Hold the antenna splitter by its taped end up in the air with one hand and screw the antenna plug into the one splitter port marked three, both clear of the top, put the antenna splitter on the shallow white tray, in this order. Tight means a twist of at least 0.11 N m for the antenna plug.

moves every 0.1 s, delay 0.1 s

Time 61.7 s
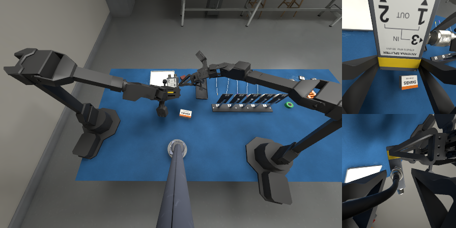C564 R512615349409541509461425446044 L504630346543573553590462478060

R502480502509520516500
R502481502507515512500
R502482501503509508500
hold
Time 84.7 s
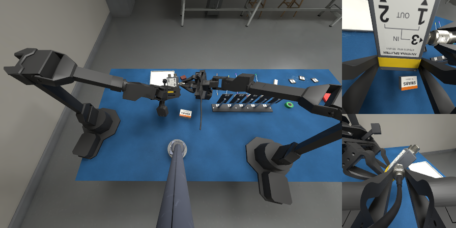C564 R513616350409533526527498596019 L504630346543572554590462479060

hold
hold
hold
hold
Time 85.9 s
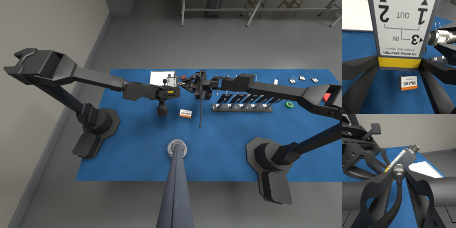C564 R513616350409533526527498596019 L504630346543572554590462479060

R496483499501500504514
R495483499
R495483499504499503500
R495484499510497501500
R495484499527491496500
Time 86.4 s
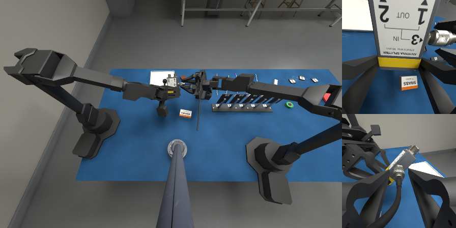C564 R513616350409533526526495596033 L504630346543573554590462479060

R496484499543485491500
R496485499555481487500
R497485499558480486500
R497485499560480485500
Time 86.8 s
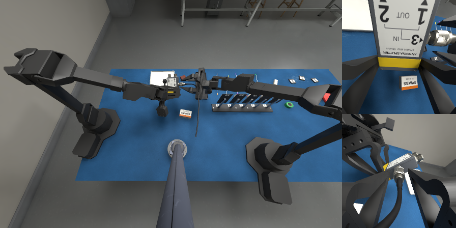C564 R513616349409532526507450586033 L504630346543573554590462479060

R497485500560480485500
R497485500560480485500
R497485499560480485500
R497485499560480486500
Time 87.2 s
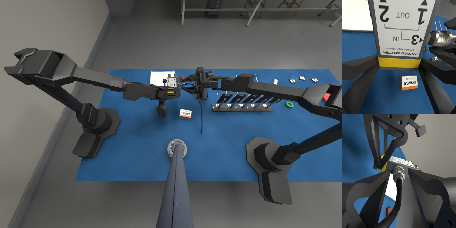C564 R513616349409533526473406523033 L504630346543573554590462478060

R497485499560480486500
R497485499560480486500
R498485499559480485500
R498486499559480485500
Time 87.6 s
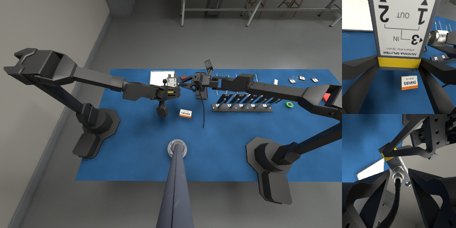C564 R512615349409532526459418459033 L504630346543573554590462478060

R498486499560480485500
R498485500560480485500
R498485500560480486500
R499485501560480486500
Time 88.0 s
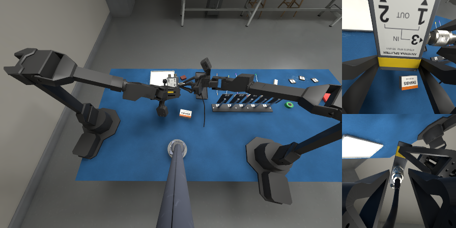C564 R512616349409532526468483407033 L504630346543573554590462479060

R499485501560480486500
R499485501559481486500
R499485501556482487478
R499485502540487491500
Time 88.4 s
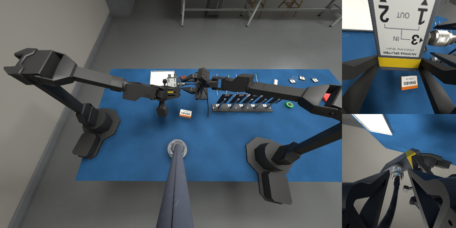C564 R512615349409532526494552415031 L504630346543573554590462479060

hold
R499485502506499501500
R498486501498502504500
R498486502481508509500
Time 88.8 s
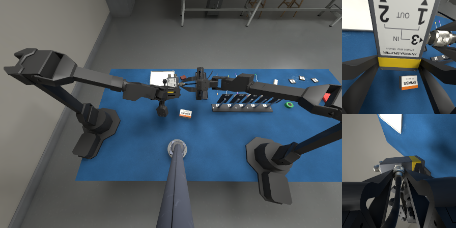C564 R512615349409532525502564423019 L504630346543573553590462479060

R499486501462514514500
R499486501449518518500
R499486500444519519500
R499486500444520519500
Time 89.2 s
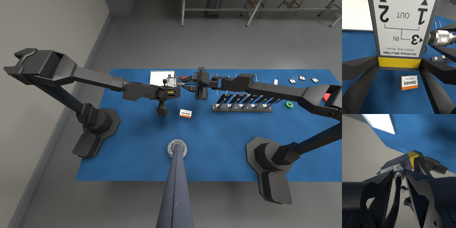C564 R512615349409532526481523405019 L504630346543573553590462478060

R499486500444520519500
R499486500445519519500
R498486499445519519500
R498486499444519519500
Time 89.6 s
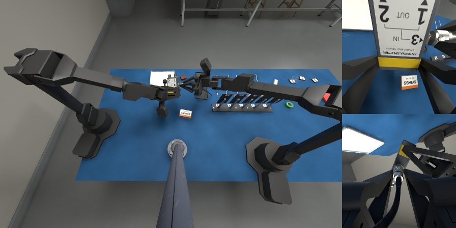C564 R513615350409532526459445427019 L504630346543573553590462478060

R498486498444519520500
R498486498444519520500
R497485498444519520500
R497485498443519520500
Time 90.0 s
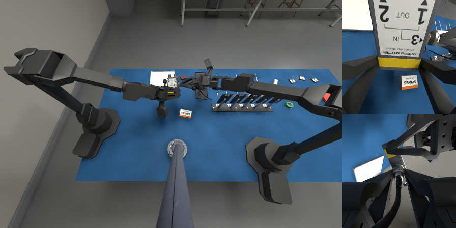C564 R513616350409533526464407491019 L504630346543573553590462478060

R497485498443519520500
R496484498443519520500
R496484498443519520500
R496483498444520521500
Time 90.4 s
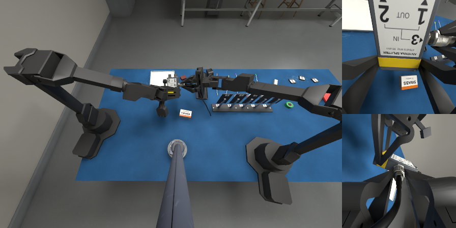C564 R513616350409533526485417554019 L504630346543572554590462478060

R496483498444520521500
R496482498444520521500
R496482499447519520500
R496482499463513515500
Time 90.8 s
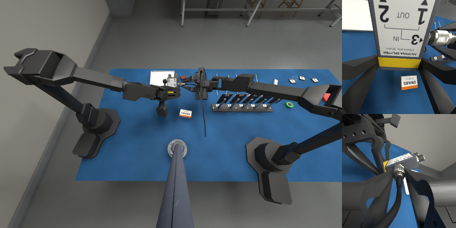C564 R513616349409533526520480596019 L504630346543572554590462478060

hold
hold
hold
R496482500501500504500
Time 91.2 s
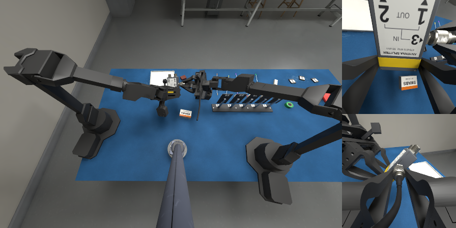C564 R513616349409533526527497596019 L504630346543572554590462478060

hold
hold
hold
hold
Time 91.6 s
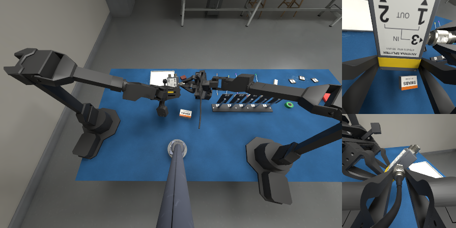C564 R513616349409533526527498596019 L504630346543572554590462478060

hold
hold
hold
hold
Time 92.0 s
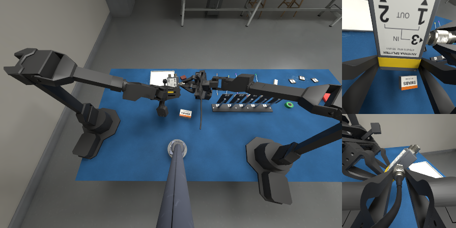C564 R513616349409533526527498596019 L504630346543572554590462478060

hold
hold
hold
hold
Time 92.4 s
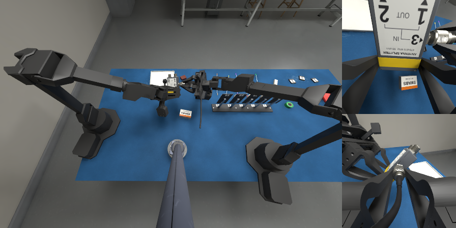C564 R513616349409533526527498596019 L504630346543572554590462478060

R496482500501500504514
R495482500
R495483500504499503500
R496484499510497501500
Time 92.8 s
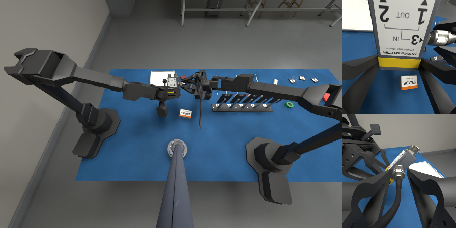C564 R513616350409533526527498596033 L504630346543573553590462478060

R496484499526491496500
R497485499543485491500
R497485499555481487500
R497485500559480486500
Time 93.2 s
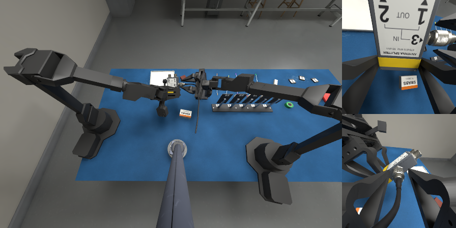C564 R512616349409532526511457590033 L504630346543573553590462478060

R497486500559480485500
R497486500560480485500
R497486500560480485500
R497486500560480485500
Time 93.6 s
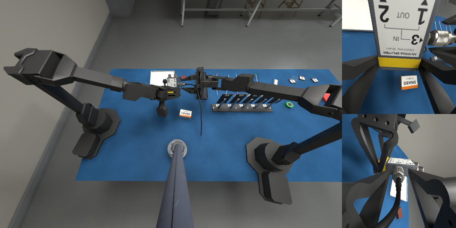C564 R512616349409532526483414549033 L504630346543573553590462478060

R497486500560480486500
R497486500560480485500
R497486500560480485500
R497486500559480485500
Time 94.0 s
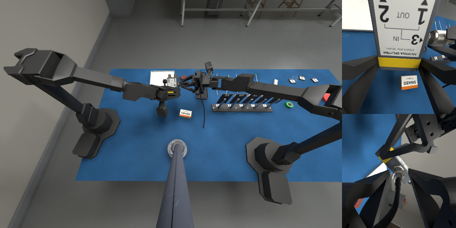C564 R512616349409532526460414468033 L504630346543573553590462478060

R497486500560480485500
R498486501560480486500
R498486501560480486500
R498486501559480486500
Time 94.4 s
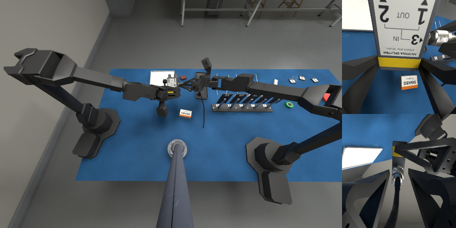C564 R512615349409532526462458418033 L504630346543573553590462478060

R498486501559481485500
R498486501560480485500
R498486501560480485500
R499486501557481486478
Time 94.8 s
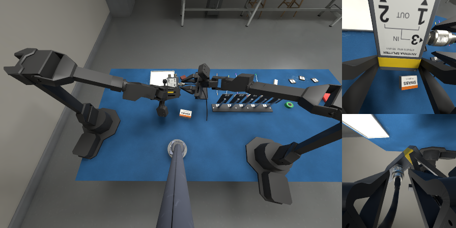C564 R512616349409532526483528405033 L504630346543573553590462479060

R499486502540487492500
hold
R499485502506499502500
R499486501497502504500
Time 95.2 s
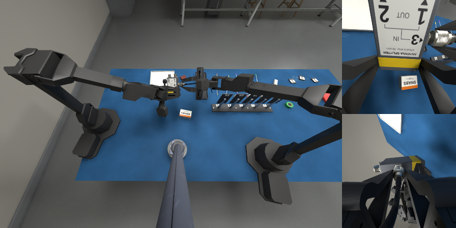C564 R512616349409532525502565424019 L504630346543573553590462479060

R499486501480508509500
R499486501462514514500
R499486501449518518500
R499486500445520519500
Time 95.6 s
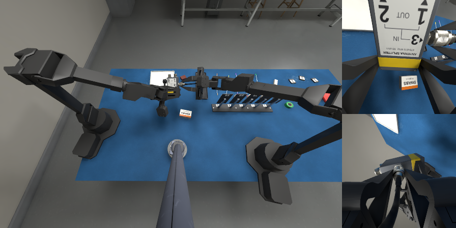C564 R512615349409532526485532406019 L504630346543573553590462478060

R498486500444520519500
R498486500443520519500
R498486500443520519500
R498486499444519519500
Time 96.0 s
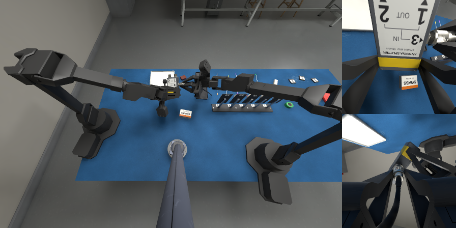C564 R512615349409532526464468413019 L504630346543573553590462478060

R498486499445519519500
R497485499445519519500
R497485498444519520500
R497485498444520520500
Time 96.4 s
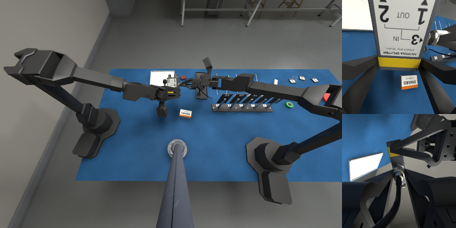C564 R513616350409533526459415465019 L504630346543573553590462478060

R496485498444520520500
R496485498443520520500
R496484498443519521500
R496484498443519521500
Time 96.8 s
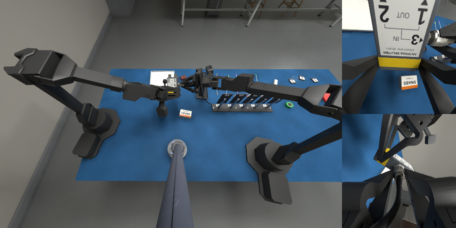C564 R513616350409533527478410538019 L504630346543572554590462478060

R496483498444519521500
R496483498444519521500
R495483498444520521500
R495482498446519520500
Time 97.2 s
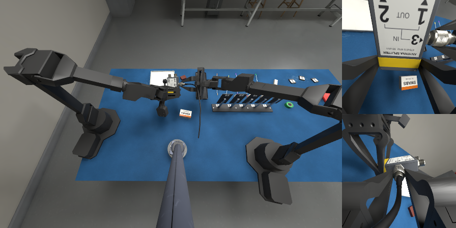C564 R513616350409533526513463592019 L504629346543572554590462478060

R495482498462513515500
hold
hold
hold
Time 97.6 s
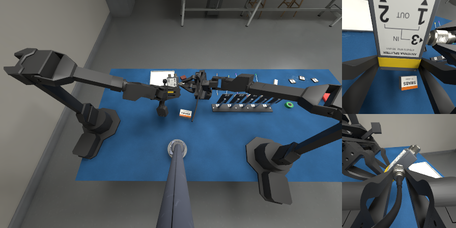C564 R513616350409533526527498596019 L504630346543572554590462478060

hold
hold
hold
hold
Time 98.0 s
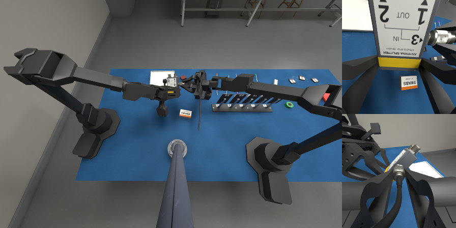C564 R513616349409533526527498596019 L504630346543572554590462479060

hold
hold
hold
hold
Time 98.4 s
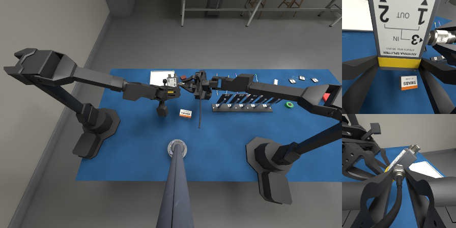C564 R513616349409533526527498596019 L504630346543572554590462479060

hold
hold
R496482499502500504514
hold
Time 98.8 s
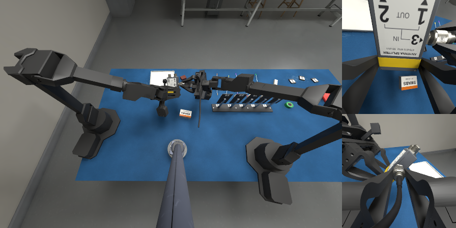C564 R513616350409533526527498596020 L504630346543572554590462479060

R495482499
R496483499504498502500
R496484500510496500500
R497484500526491496500
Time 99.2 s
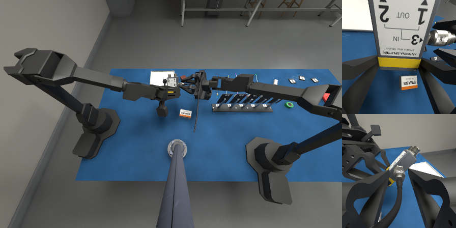C564 R512616349409533526526496596033 L504630346543573554590462479060

R497484500544485491500
R498485500555482487500
R498486500558480486500
R498486500559480486500
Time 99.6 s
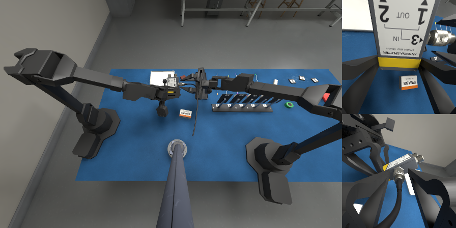C564 R512615349409532526506449586033 L504630346543573553590462479060

R498486500559480486500
R498486500560480486500
R498486500559480486500
R498487500559480485500
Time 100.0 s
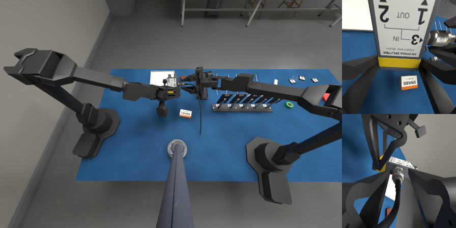C564 R512615349409532526476408531033 L504630346543573553590462479060

R498487499559480485500
R498486500560480485500
R498486500560480485500
R498486500560480486500
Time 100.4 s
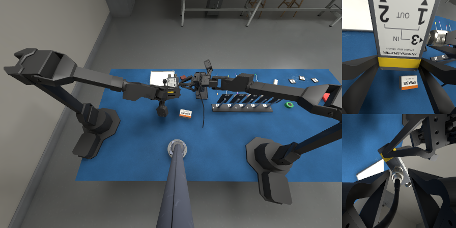C564 R512615349409532526459418460033 L504630346543573553590462478060

R498486500560480486500
R498486500560480486500
R498486500559480485500
R498487500559480485500
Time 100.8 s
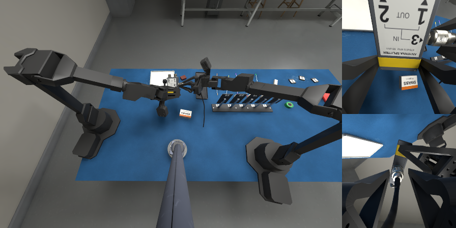C564 R512615349409532526468483407033 L504630346543573553590462479060

R498486500560480485500
R499486501561480486500
R499486501557482487478
R499486501540488492500
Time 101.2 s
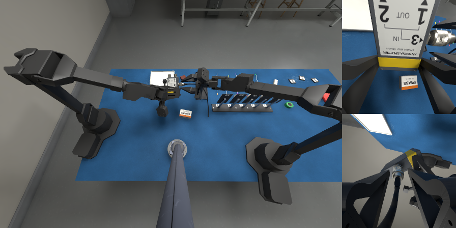C564 R512615349409532526491545411033 L504630346543573553590462479060

R499487500520494497500
R500487501505499501500
R500487501496502503500
R500487501479508509500
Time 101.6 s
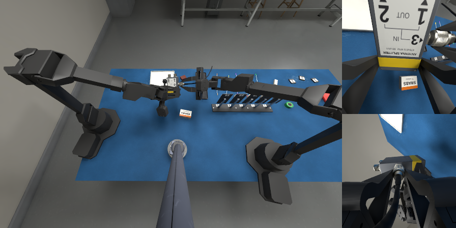C564 R512615349409532526501565424019 L504630346543573553590462479060

R499487501461514514500
R499487501447519518500
R499487501442520519500
R499487500441521520500
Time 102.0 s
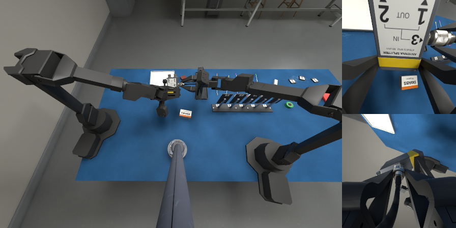C564 R512615349409532526480520404019 L504630346543573553590462479060

R499487500442520519500
R498487499441520520500
R498487499441520520500
R498487498441520520500
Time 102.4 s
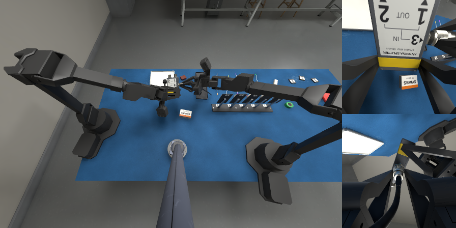C564 R512615350409532526460447425019 L504630346543573553590462478060

R497487498441520520500
R496487497441520520500
R496486497442520520500
R495486497452516518500
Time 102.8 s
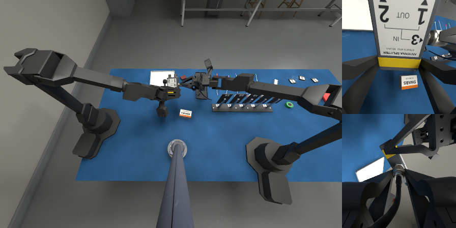C564 R513616350409533527464407492019 L504630346543572553590462478060

R495485496463512515500
R494485496470510513500
R494484496472509512500
R494484496472509512500
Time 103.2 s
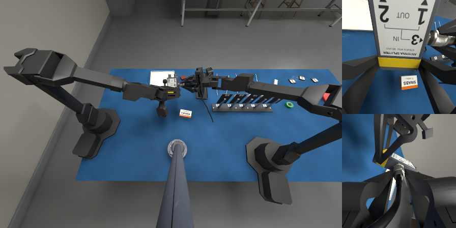C564 R513616350410533527479411540019 L504630346543572554590462478060

R494483496473509512500
R495483497474509512500
R495483498475508511500
R496483498482506509500
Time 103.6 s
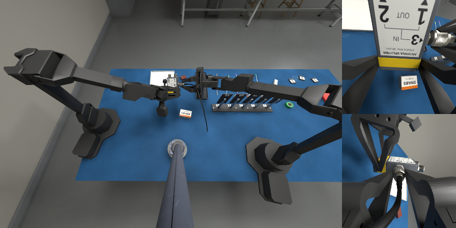C564 R512616350409533526494428569019 L504630346543572554590462478060

hold
R496483498498501505500
hold
hold
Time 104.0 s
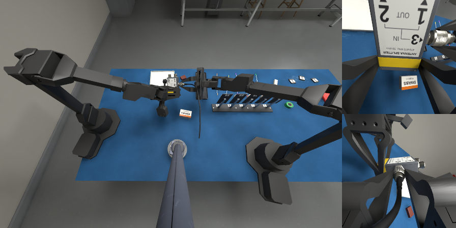C564 R512616350409533526499436577019 L504630346543573554590462478060

hold
R496483498
hold
hold
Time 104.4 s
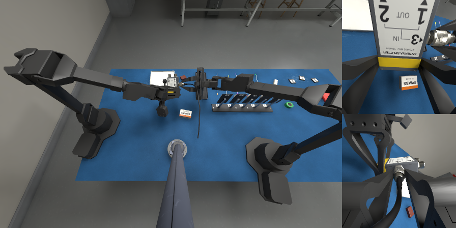C564 R512616350409533527500437577019 L504630346543572554590462478060

hold
hold
hold
hold
